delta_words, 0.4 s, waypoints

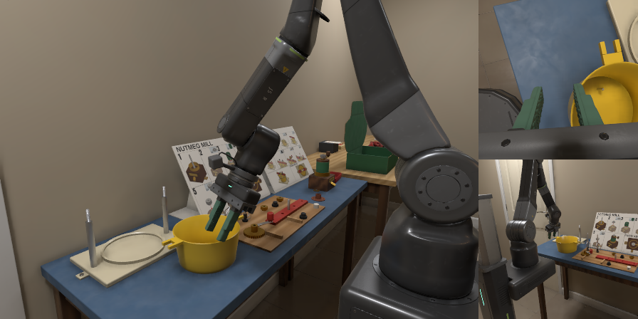R -53 298 612, -44 88 -18, -63 -16 76, 37. Base. Camera 434, 0 21 98, 100 0 0

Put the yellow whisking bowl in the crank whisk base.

R right 16 down 1 away 40 cw 4 tipright 1 B500500500
